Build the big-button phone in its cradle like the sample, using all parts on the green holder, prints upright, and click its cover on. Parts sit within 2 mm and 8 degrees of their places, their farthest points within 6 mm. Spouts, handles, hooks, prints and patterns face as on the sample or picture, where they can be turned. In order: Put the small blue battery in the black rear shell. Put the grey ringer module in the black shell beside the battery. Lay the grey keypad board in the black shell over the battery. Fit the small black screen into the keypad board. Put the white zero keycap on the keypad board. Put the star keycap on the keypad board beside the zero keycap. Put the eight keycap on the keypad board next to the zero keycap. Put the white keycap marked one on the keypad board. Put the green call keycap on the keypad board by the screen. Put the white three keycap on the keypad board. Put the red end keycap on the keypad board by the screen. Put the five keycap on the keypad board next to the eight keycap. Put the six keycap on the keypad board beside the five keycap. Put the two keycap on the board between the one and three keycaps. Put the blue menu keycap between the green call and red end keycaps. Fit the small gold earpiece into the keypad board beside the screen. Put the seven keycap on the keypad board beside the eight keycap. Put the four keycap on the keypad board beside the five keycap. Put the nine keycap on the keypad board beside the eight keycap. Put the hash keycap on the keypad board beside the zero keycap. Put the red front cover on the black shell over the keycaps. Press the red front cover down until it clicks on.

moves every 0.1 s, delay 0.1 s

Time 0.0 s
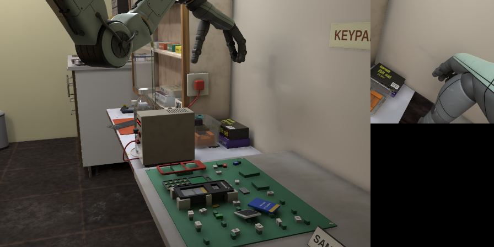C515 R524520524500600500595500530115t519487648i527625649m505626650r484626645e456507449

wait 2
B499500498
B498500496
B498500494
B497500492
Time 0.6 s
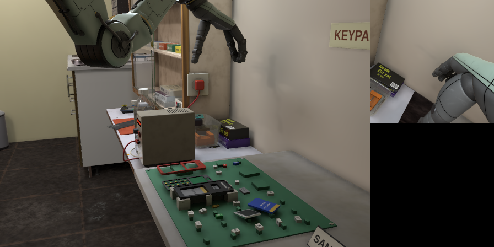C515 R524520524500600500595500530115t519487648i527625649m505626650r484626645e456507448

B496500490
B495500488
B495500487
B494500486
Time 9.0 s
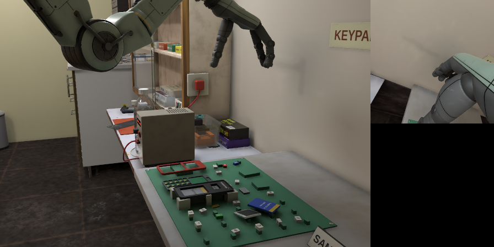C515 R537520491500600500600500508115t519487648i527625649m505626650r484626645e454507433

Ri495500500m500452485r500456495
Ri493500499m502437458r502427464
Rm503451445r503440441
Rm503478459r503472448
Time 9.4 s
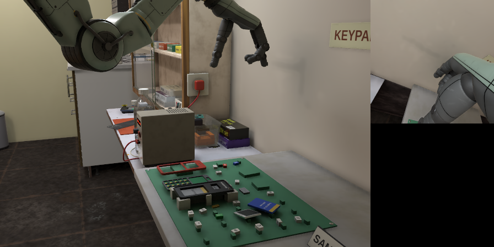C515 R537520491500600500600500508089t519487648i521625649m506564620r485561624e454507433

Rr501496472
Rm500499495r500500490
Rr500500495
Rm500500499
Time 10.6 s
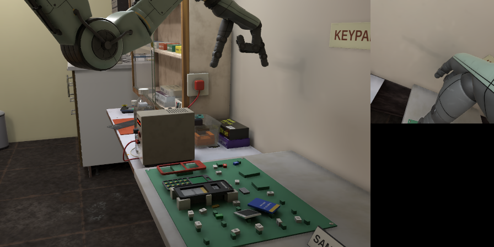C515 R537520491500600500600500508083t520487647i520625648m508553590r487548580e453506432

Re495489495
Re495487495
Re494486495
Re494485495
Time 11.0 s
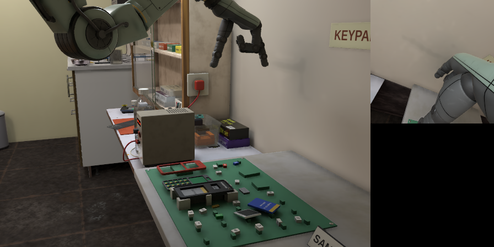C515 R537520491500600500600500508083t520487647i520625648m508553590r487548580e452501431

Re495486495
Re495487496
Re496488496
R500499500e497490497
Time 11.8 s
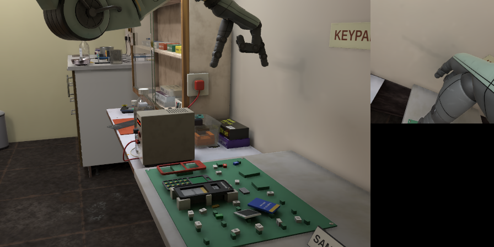C515 R537520491500600500600500508083t520487647i520625648m508553590r487548580e449491428

hold
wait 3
R500500494500498500500t500501500i500495501
R500500487500497500500t500504501i500489502
R500500482500496500500t500507501i500488501
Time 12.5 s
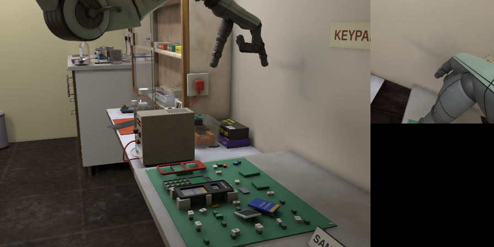C515 R537520490500600500600500509082t520487648i520624649m508553590r487548580e448492427

R500501478500494500500t500509501i500488501
R501502472500492500500t500510500i500490500
R501503467500491500500t500510500i500490498
R501504462500490500500t500510500i500490492
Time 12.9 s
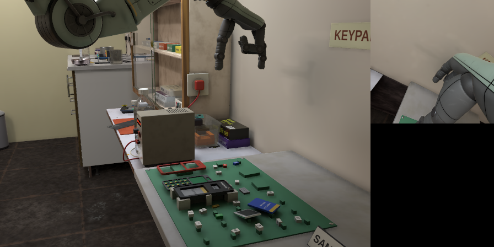C515 R537521480500600500598500518063t520498649i520607650m508553590r487548580e446495420

R501506459500489500500t500510499i501490487
R501508457500488500500t500510495i502491484
R501509457500488500500t501511487i502491488
R501511458500489500500t502511482i501496494
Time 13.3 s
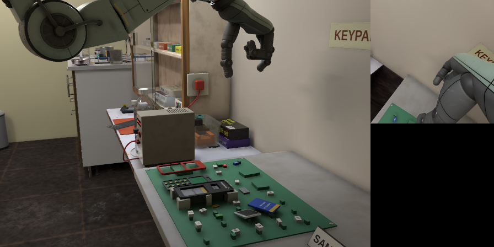C515 R538523463501600500594499534042t520511647i521592636m508553590r487548580e442500409

R501513458500489501500t501509486i500496499
R501515458500489501500t501506492i500496500
R501516459500489500500i500497500
R501519460500489500500
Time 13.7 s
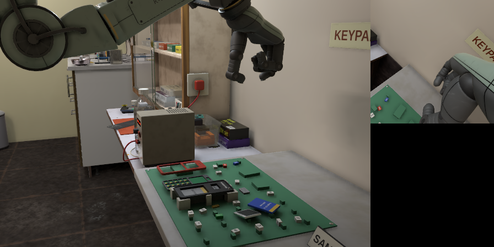C515 R538529444500600501586500550026t522524629i522586630m508553590r487548580e438502400

R500522461499489500500t500501500
R500524463499490500500
R501525465500491500500t500503500i501496499m500500499r500500499
R501528467500491500500t500501500i500499500m499500500r500501500
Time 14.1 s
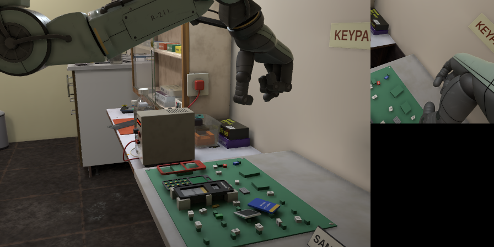C515 R538538427500600500577500564024t522526629i522585630m508553590r487548580e436503394

R501531469499491500500t500502500i500498500m499500500r500500499
R500533472499493500500i500502500r500500501
R500534476500494500500i500502500m501500500
R500534481500495500500
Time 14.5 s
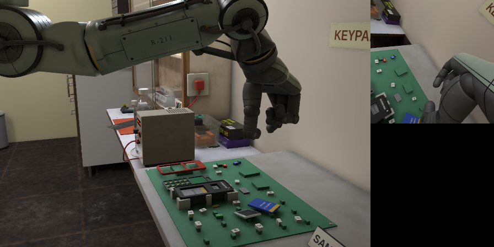C515 R539551413500600501568500573020t522528629i523583630m507553589r487548579e436503390

R500532486499496500500
R501528490499497499500
R500524494r500500499
R499519497500499500500
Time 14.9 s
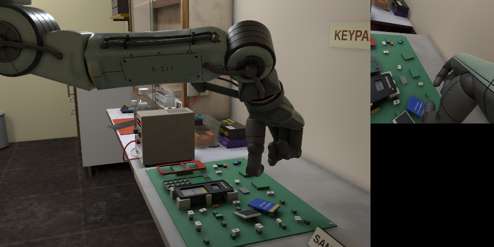C515 R539566407500600500563500578021t522529629i523585630m508553589r487548580e438503388

R500513499
R501506500
R500502500
hold
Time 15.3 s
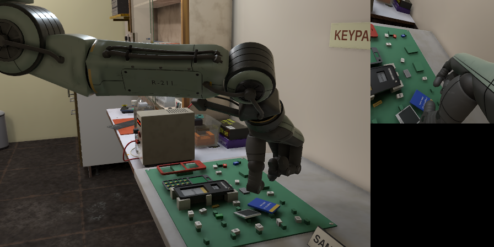C515 R539572406500600501562499578021t522529629i523585630m508553589r487548579e439502387

hold
R499503500500501500500
R499508500
R498513500
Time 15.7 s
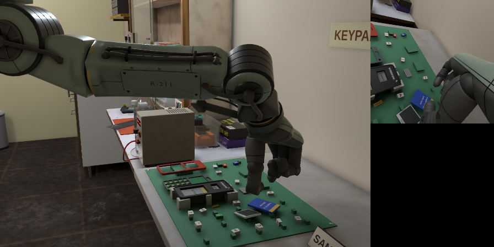C515 R539573406500600501563500578021t522529629i523585630m508553589r487548579e439502387

R499516500
R499515500
R500512500
R500510500
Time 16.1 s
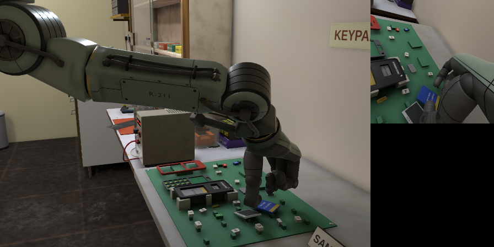C515 R538579406500600501563500578021t522529629i523585630m508553589r487548579e440502387

R500508500
R500505500
hold
hold
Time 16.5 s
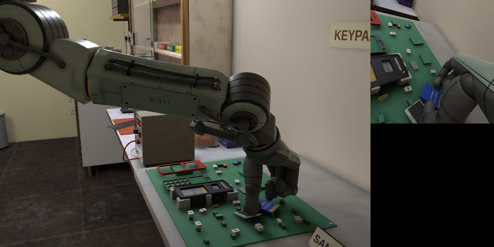C515 R538582406500600501563500578021t522529629i523585630m508553589r487548579e441502387

Rt500502500i500499500
Rt500505500i500496500
Ri500496500
Ri500496500
Rt500497500i500499500
Rt500500499i500498499m500500498r500500499
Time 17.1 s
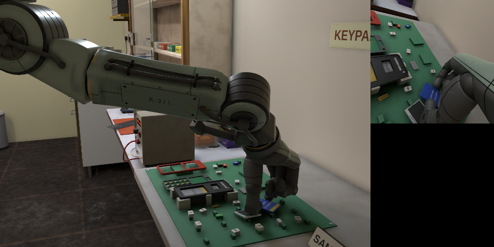C515 R538582406500600501563499578016t522532629i523581630m508553589r487548579e441502387

Rt500501499i500497499m500499496r500500496
R500498500t500503499i500497499
R500496500t500503499i500496499m500500496r500500496
R500495500t500503499m500500496r500500497
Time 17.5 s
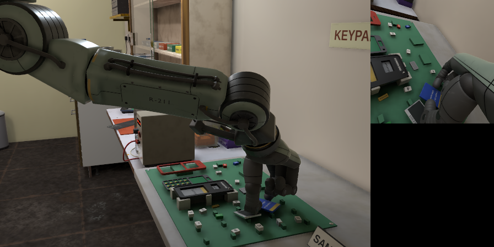C515 R538582406500600501563499578016t522531629i523581630m508552586r487548576e441502387

R500495500m500500496r500500497
R500495500m500500496r500501497
R500496500m500500497r500501497
R500497500
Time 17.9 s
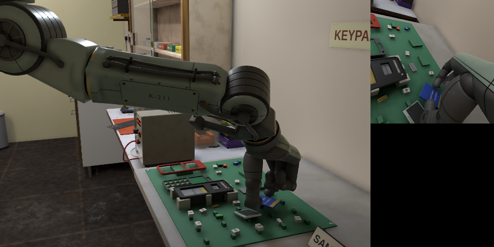C515 R538580406500600500563499578016t522531629i523580630m508552580r487549572e440502387

Rm500501498r500501498
hold
hold
R499495501500499500500
R495491501500496500500
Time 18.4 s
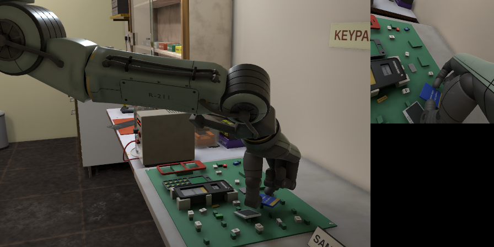C515 R538579406500600500563500578017t522531629i523580630m508553578r487550569e440502387

R489490503500491500500
R483492505500486500500
R481496507500483500500
R480499507500483501500
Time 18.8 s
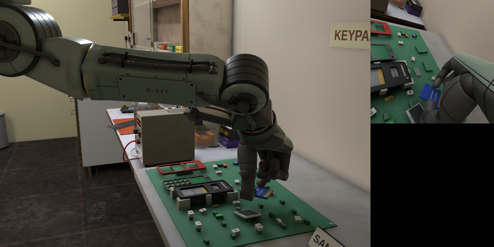C515 R534575407501600500552499585017t522531629i523580630m508553578r487550569e438503387

R480500507500483501500
R479500507500482501500
R479500506501482501500
R479500506501483501500
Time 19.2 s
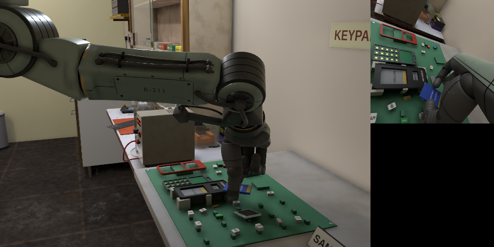C515 R525575410500600500528500596017t522531629i523580630m508553578r487550569e437503388

R480500507500483501500
R480500507500482501500
R480500507500482501500
R479500507500483502500
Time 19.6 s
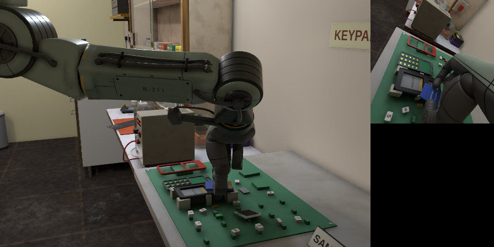C515 R516575413500600501501499600017t522531629i523580630m508553578r487550569e436503388

R480500506500483501500
R481502506500484501500
R487505504500489501500
R494508502500495501500
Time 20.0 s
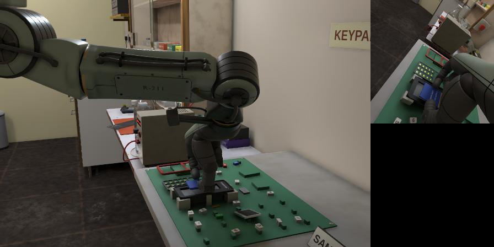C515 R507575416499600500475500597017t522531629i523580630m508553578r487550569e435503390

R498506501
hold
R500500500500500500500
hold
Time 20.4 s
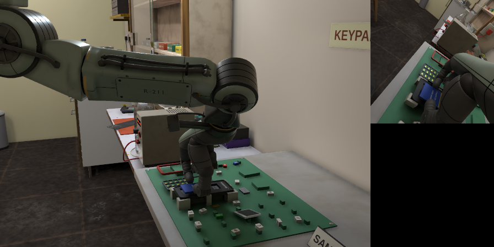C515 R505578416498600500471499596017t522531629i523580630m508553578r487550569e436503390

hold
R500500500502500501500
R499501500504500501500
R499502500503500501500
R500502500
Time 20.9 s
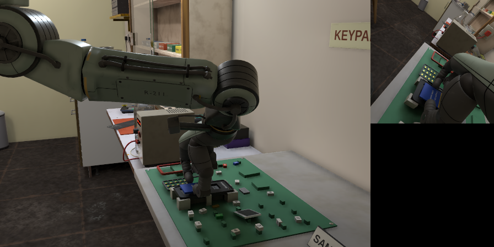C515 R505578417497600503471496596017t522531629i523580630m508553578r487550569e436503390

R501501499
Ri500497499
R501500499t500501500i500499500
Rt500499500i500501500
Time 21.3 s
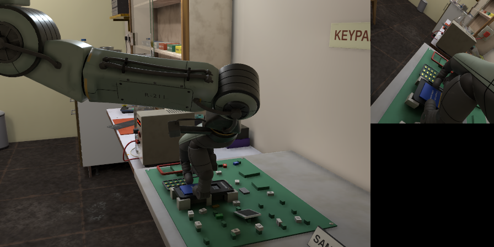C515 R505578416497600504471495596016t522532629i523581630m508553578r487550569e437503389

R500500499
Rt500498500i500501500
Rt500498500i500502500
Rt500496500i499503500
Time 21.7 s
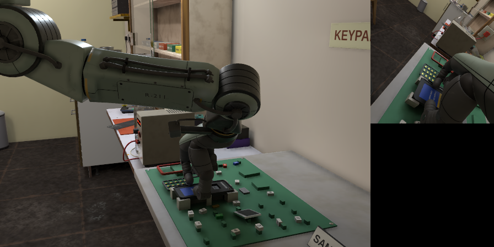C515 R505578416497600504471495596018t522531629i523581631m508553578r487550569e437503389

Ri499504500m500500501r500500501
Rm500499506r500499505
Rm500499508r500499507
Rm500500507r500499506
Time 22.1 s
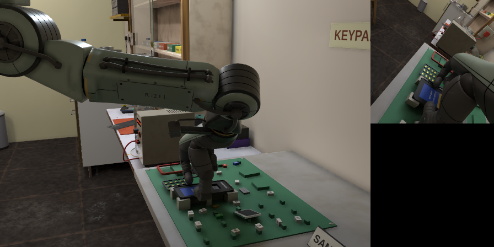C515 R505578416497600504471495596023t522527629i522586631m508553580r487550571e437503389

R500499500m500500504r500499504
R500497500m500500503r500499503
R500495500
R500494500m500500502
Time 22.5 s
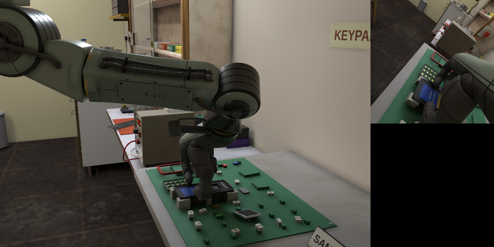C515 R505578416497600504471495596023t522527629i522586631m508552588r487548578e437503389

R500496500r500500501
hold
hold
Rt500502500i500498500
Rt500505500i501494500
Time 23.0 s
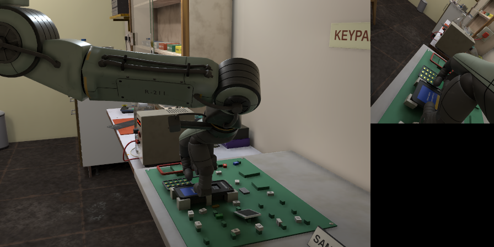C515 R505576416497600504471495596023t522527629i522586631m508552589r487548579e437503389

Rt500508500i501491500
Rt500510500
Rt500508500i501495500
Rt500498500i500499499
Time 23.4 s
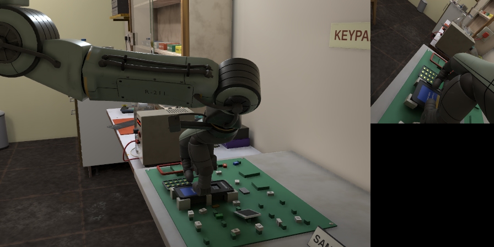C515 R505576416497600504471495596012t522534629i523578631m508552589r487548579e437503389

Rt500496499i500496499m500500498r500500498
Rt500496500i500497500m499500500r500500501
Rt500503500r500500501
hold
